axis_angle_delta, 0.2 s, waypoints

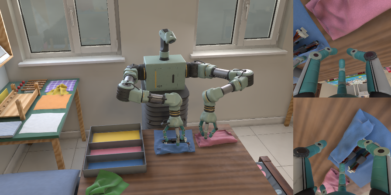R 503 -4 77, 27 1 -96, -96 -3 -27, 88, tips 0 -52 147, 45 26 146, -45 26 147. L 503 179 95, 23 -7 -97, -3 100 -8, 29, tips 0 22 146, 19 -11 147, -20 -12 146. Base. Camera 1643 -266 973, -88 8 -47, 10 100 -2

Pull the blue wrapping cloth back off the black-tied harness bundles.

right position: 1.6 0.1 -0.1; rotation: 0.29 -0.93 -0.21 0.1; gripper: 8.8; thumb: 0.0 0.0 0.0; index: 0.0 0.0 0.0; middle: 0.0 0.0 0.0
left position: 0.0 0.0 0.0; gripper: 3.0; thumb: 0.0 0.0 0.0; index: 0.0 0.0 0.0; middle: 0.0 0.0 0.1
base: 0.0 0.0 0.0
